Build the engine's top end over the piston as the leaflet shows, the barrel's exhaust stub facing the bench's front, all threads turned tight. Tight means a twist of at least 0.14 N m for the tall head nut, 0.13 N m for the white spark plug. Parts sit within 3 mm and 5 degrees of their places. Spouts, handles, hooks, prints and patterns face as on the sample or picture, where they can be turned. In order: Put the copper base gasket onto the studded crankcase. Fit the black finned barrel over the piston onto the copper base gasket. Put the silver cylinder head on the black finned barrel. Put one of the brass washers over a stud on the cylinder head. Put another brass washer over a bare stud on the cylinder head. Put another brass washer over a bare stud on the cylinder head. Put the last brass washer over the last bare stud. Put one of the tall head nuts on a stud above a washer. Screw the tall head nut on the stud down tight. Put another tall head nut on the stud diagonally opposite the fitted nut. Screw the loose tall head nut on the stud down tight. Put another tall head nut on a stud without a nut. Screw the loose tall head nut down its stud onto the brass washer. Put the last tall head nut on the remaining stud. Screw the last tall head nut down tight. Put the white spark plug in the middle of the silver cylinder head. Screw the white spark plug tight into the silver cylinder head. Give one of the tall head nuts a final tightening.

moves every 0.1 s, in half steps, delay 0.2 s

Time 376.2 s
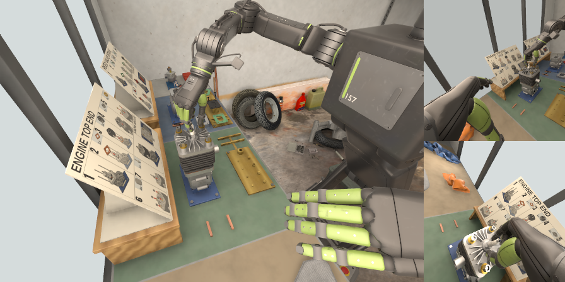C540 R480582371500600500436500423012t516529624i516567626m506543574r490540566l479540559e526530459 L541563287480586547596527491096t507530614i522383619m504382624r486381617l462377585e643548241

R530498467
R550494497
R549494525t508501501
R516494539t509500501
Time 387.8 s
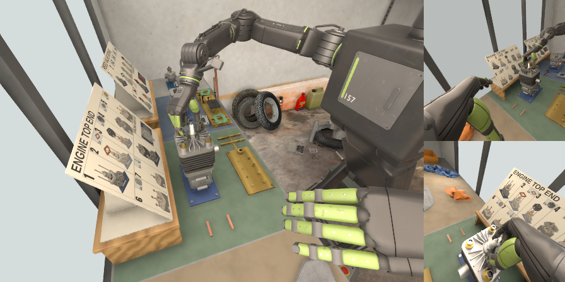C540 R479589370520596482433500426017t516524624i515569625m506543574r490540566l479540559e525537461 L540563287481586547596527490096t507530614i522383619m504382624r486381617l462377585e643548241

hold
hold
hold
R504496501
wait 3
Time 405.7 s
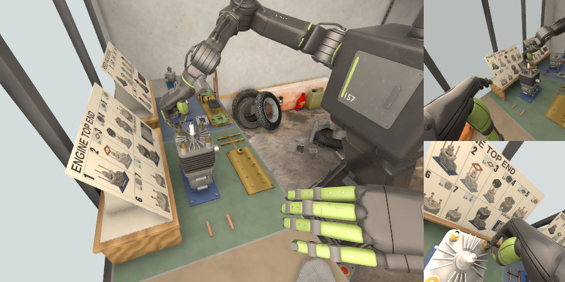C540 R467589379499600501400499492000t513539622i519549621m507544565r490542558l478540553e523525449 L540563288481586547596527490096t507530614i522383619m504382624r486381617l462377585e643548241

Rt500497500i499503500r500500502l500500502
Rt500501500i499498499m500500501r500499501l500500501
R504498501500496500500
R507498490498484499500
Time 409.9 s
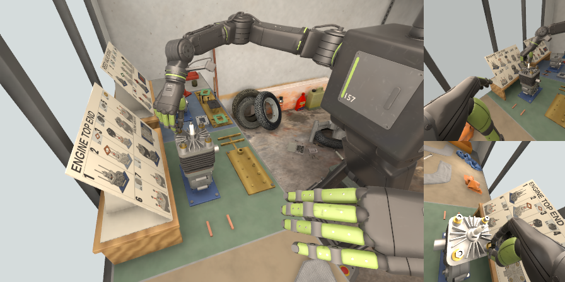C540 R468588376500600501465501406003t515534624i516559625m506544574r490540566l479539560e523538456 L540563287481586547596527490096t507530614i522383619m504382624r486381617l462377585e643548241

R502498501500506500500m500500497r500500497l501500497e501490498
R502498501500518500500t502527488i505472486m500500497r500500497l500500498
R502498501500528500500m500500497r500500497l500500498
R502498501500538500500
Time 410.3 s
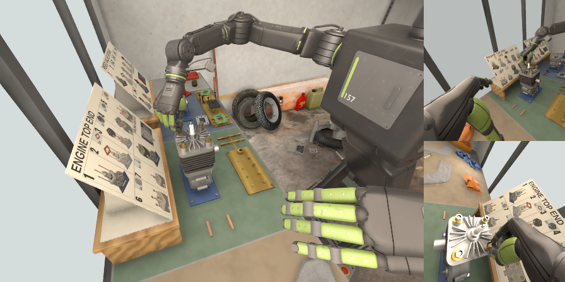C540 R468589376500600501463501407000t516536623i516558625m507544570r490540562l479540556e523537456 L540563288481586547596527490096t507530614i522383619m504382624r486381617l462377585e643548241

R503498502500542500500m500500497r500501497l500501498
R503498502500544500500
R502498501500544500500t506527488m500500497l500501498
R500498503500544500500e501474488
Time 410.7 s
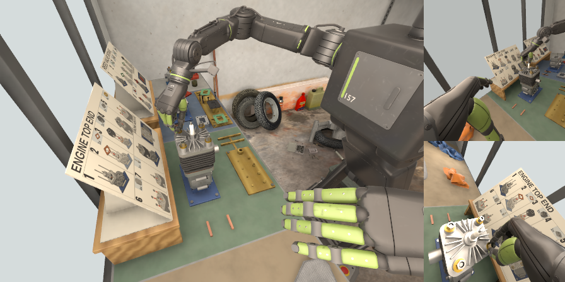C540 R468589376500600500437500422000t513536623i518557625m507544566r490540558l479540553e524532458 L540563287481586547596527490096t507530614i522383619m504382624r486381617l462377585e643548241

R500498503500544500500t509527488m500501498r499501499l500501499
R500498503500544500500
R501498506500534500500t511527487i503475487r500501499
R501498506500518500500
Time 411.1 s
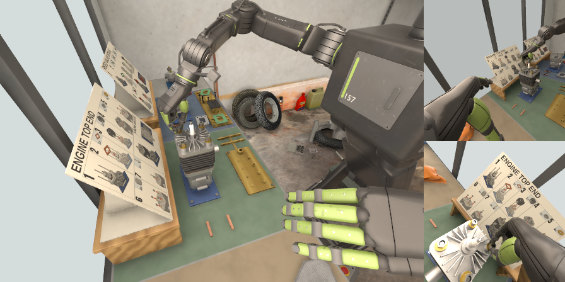C540 R468588375500600500418500443000t510537623i518556625m507544563r490541557l478541551e525528456 L540563287481586547596527490096t508530614i522383619m504382624r486381617l462377585e643548241

Rt514528487r500502499
hold
hold
R501498506500508500500t516528487
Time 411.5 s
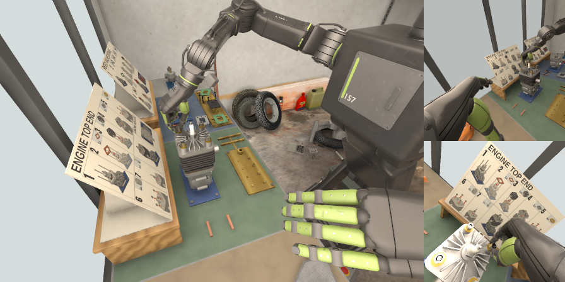C540 R468589375500600500410500457000t508536623i518556624m507545563r490543556l478542551e524527454 L540563287481586547596527490096t507530614i522383619m504382624r486381617l462377585e643548241

R501498506500516500500
R501498506503522500500
R501498506503524500500t517529486i503476488
R501498508500518500500
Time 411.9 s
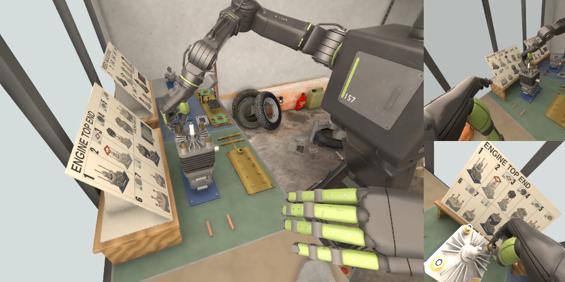C540 R468588375500600500407500464000t508536623i518555624m507545563r490543556l478542551e524527453 L540563287481586547596527490096t507530614i522383619m504382624r486381617l462377585e643548241

Rt519529486i503477488
hold
hold
R502498504500500500500t520529486
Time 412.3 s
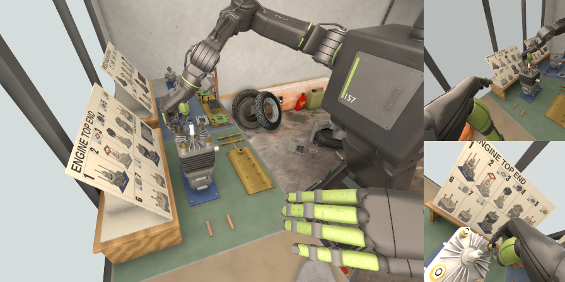C540 R468588375499600500404499473000t508537623i518555624m507545563r490543556l478542551e523526452 L540563287481586547596527490096t507530614i522383619m504382624r486381617l462377585e643548241

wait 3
Rt514518493i501485494
Rt503503499i500497499
Rt500498500i500502500
Rt501496500i500504500
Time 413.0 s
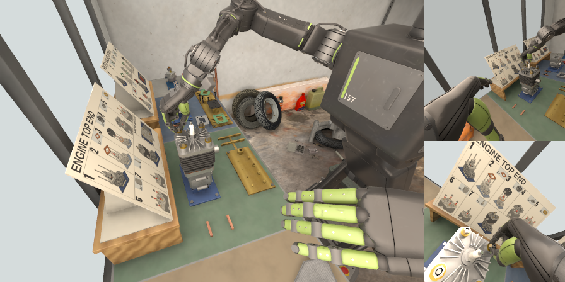C540 R468588375499600500404499472000t508536623i518556624m507545563r490543556l478542551e523526452 L540563287481586547596527490096t508530614i522383619m504382624r486381617l462377585e643548241

Rt503491500i500509500m500500502r500499501l500499501
Rt506483501i498518500m500499505r500499502l500499504
Rt505488501m500498507r500498506l500499503
Rt504494501i498508501m500499507r500499504l501499505
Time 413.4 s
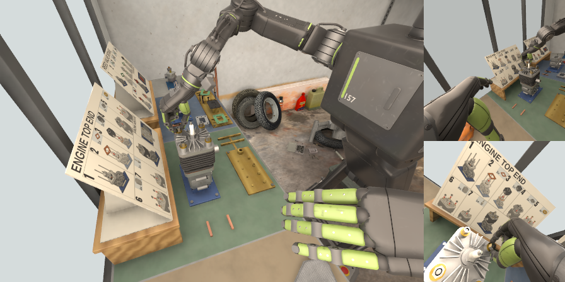C540 R468588375499600500404499473006t508531623i518561624m507545563r490543556l478541551e523526452 L540563287481586547596527490096t507530614i522383619m504382624r486381617l462377585e643548241

Ri499500501m500500506r500499507l501499504
Rr500499505l501499504
R502494501t501500501r500499503
R502484504r500500501
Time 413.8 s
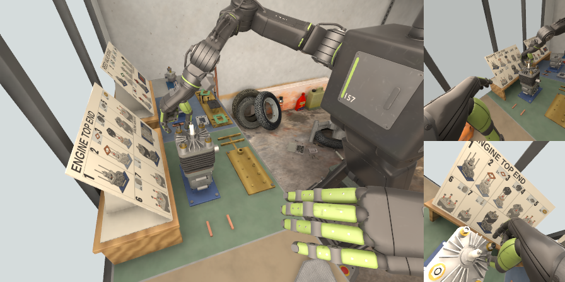C540 R468588375499600500404499473024t514520624i516574626m507543573r490541563l479539557e523526452 L540563287481586547596527490096t507530614i522383619m504382624r486381617l462377585e643548241

R502466504501502498500t501500500r500500501l500500501
R502444504
R505426504
R510414507e516466505
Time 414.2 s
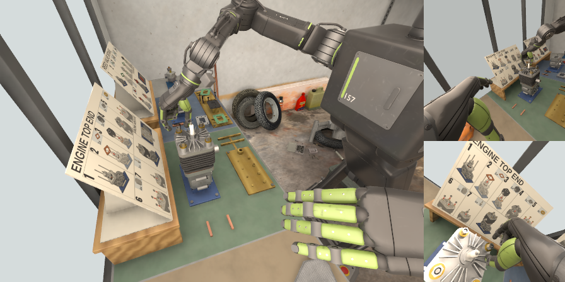C540 R468585376500600500404500474024t515520625i516573626m507544574r490540566l479539559e524525452 L540563288481586547596527490096t507530614i522383619m504382624r486381617l462377585e643548241

R524412518e522464514
R548426533e531472536
R565444544e534484551
R565458544e534490551
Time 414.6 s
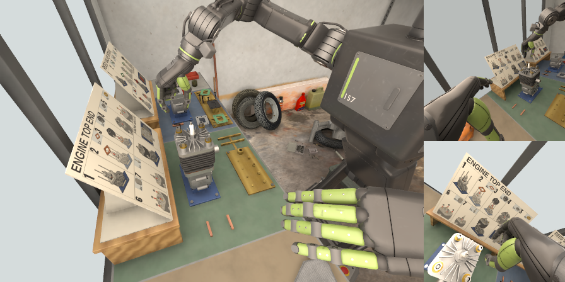C540 R470568377500600500404500474023t515520624i516573626m507544574r490540566l479539560e527518453 L540563287481586547596527490096t507530614i522383619m504382624r486381617l462377585e643548241

R556466539e530492540
R541476528
R527482518
R514492508
